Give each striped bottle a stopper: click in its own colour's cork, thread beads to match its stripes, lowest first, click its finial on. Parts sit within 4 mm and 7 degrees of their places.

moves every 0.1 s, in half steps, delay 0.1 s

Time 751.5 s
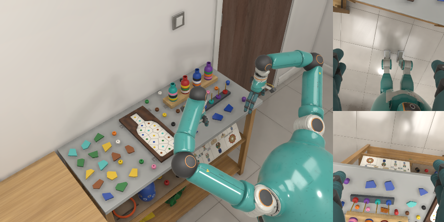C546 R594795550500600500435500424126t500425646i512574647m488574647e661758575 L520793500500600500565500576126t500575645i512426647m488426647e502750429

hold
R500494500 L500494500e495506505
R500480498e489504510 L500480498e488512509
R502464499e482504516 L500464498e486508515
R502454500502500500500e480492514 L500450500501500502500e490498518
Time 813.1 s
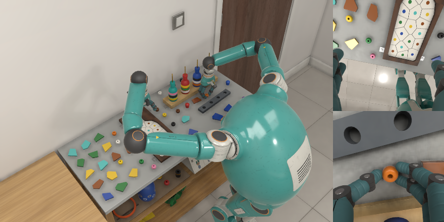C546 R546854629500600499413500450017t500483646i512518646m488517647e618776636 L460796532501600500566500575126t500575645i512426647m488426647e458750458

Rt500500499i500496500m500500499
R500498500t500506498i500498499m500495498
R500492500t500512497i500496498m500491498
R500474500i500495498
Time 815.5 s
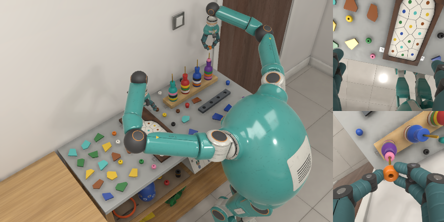C546 R551793665500600499401500483012t500486645i512516646m488514646e615755634 L460796532501600500566500575126t500575645i512426647m488426647e458750458

R500514502
R499528504
R500532502e510504500
R500528500
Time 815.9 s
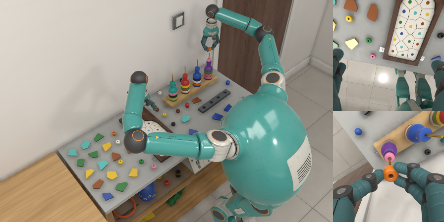C546 R551798665500600500401500483012t500486645i512515646m488514646e616756634 L460796532501600500566500575126t500575645i512426647m488426647e458750458

R500524500
R500526500
R500532500
R500540500
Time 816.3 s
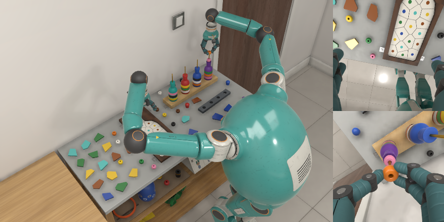C546 R551804665500600499401500483012t500486645i512516646m488514646e617758634 L460796532501600500566500575126t500575645i512426647m488426647e458750458

R500542500
R500534500
R500518502
R500506500t500509496i500492497m500492497
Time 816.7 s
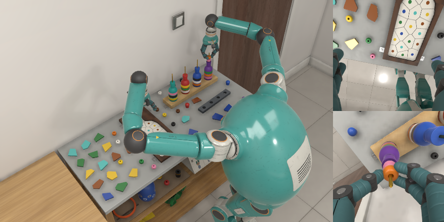C546 R551811665500600499401500483012t500486645i512516646m488514646e618761635 L460796532501600500566500575126t500575645i512426647m488426647e458750458

Rt500507497i500494498m500494498
R500500500
Rt500508497
hold
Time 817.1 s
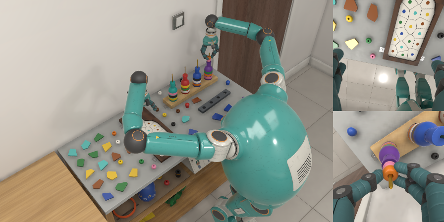C546 R551811665500600499401500483012t500485645i512516646m488514646e618761635 L460796532501600500566500575126t500575645i512426647m488426647e458750458

Rt500506498i500495499m500496499
Rt500502500i500498500m500499500
Rt500499500i500501500m500501500
Rt500498500i500502500m500502500
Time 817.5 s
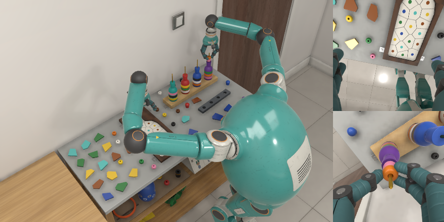C546 R551811665500600499401500483014t500484646i512516646m488515646e618761635 L460796532501600500566500575126t500575645i512426647m488426647e458750458

R500498500t500497500i500503500m500503500
R500478500t500496500i500504500m500504500
R498450500t500487500i500513500m500513500
R492426492500502500500i500510500
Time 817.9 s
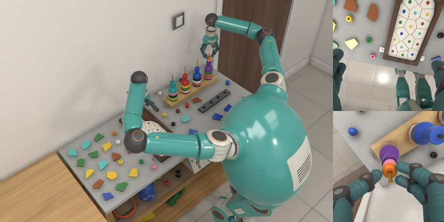C546 R551808665500600499401500483021t500481646i512520646m488518646e618760635 L460796532501600500566500575126t500575645i512426647m488426647e458750458

R482414479500508500500
R461434456500518500500e470472495
R441464435500526500500m500501500e462482497
R431488425500530500500e455492498
